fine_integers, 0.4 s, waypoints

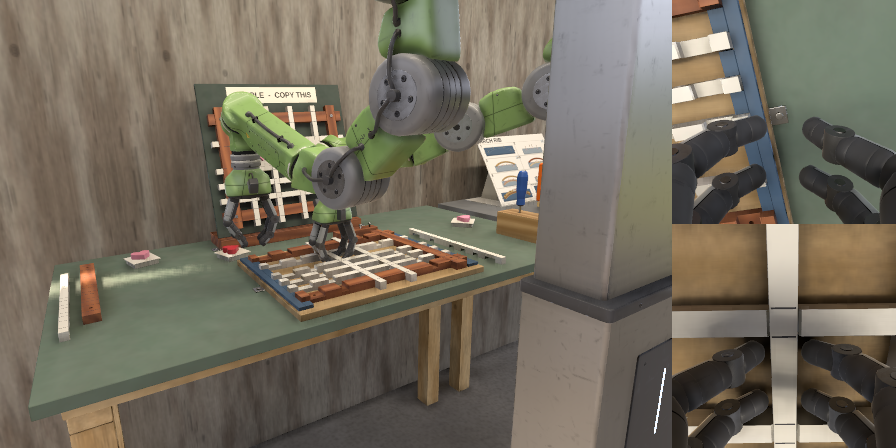R 513 86 870, 0 0 -100, 1 -100 0, 23, tips 18 -20 147, 18 19 146, -18 19 146, -18 -19 146. L 470 306 965, -1 0 -100, 21 98 0, 22, tips 18 19 146, 18 -19 146, -18 -20 146, -18 19 146. Base. Camera -398 591 1210, 85 -48 -24, -50 -87 -3
51291,8622,86995,31399,139,17,2310,1843,-1965,14652,1842,1945,14631,-1842,1927,14619,-1842,-1907,14599,46984,30590,96451,-3313,-31166,59,2213,1838,1912,14635,1842,-1900,14623,-1842,-1980,14622,-1842,1879,14610,0,0,0

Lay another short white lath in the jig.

51272,8617,88234,31406,-65,25,2478,1843,-1984,14651,1842,1985,14627,-1842,2049,14621,-1842,-1925,14595,46984,30485,96487,-3526,-31211,2,2229,1838,1908,14630,1842,-1942,14627,-1842,-1918,14621,-1842,1889,14605,0,-1,0
